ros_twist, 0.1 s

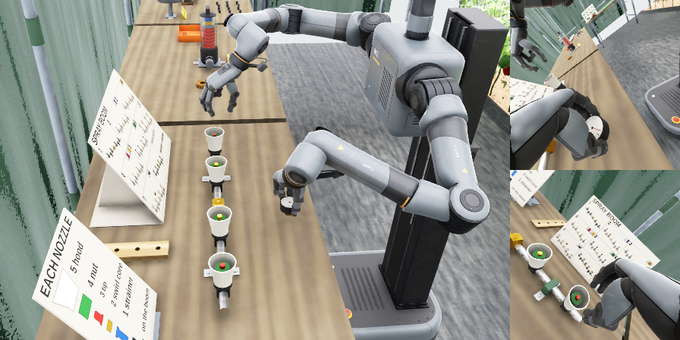R 588 -31 1039, 0 -1 -100, 97 23 0, 40, tips 17 19 123, 26 75 125, 6 75 124, -13 40 66. L 420 278 920, -1 0 -100, -19 98 0, 42, tips 16 -17 124, 26 -75 125, 6 -76 125, -13 -42 57. Base. Camera 622 1250 1716, -9 -81 -57, -100 9 2

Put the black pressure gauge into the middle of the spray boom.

right_twist: {linear: {x: 0.000, y: 0.000, z: 0.000}, angular: {x: 0.00, y: 0.00, z: 0.00}}
right_gripper: {position: 0.040}
right_thumb: {thumb_x: 0.000, thumb_y: 0.000, thumb_z: 0.000}
right_index: {index_x: 0.000, index_y: 0.000, index_z: 0.000}
right_middle: {middle_x: 0.000, middle_y: 0.000, middle_z: 0.000}
right_ring: {ring_x: 0.000, ring_y: 0.000, ring_z: 0.000}
left_twist: {linear: {x: 0.106, y: -0.017, z: 0.056}, angular: {x: 0.00, y: 0.02, z: 0.69}}
left_gripper: {position: 0.027}
left_thumb: {thumb_x: 0.000, thumb_y: 0.000, thumb_z: 0.000}
left_index: {index_x: 0.000, index_y: 0.000, index_z: 0.000}
left_middle: {middle_x: 0.000, middle_y: 0.000, middle_z: 0.000}
left_ring: {ring_x: 0.000, ring_y: 0.000, ring_z: 0.000}
cmd_vel: {linear: {x: 0.000, y: 0.000}, angular: {z: 0.00}}
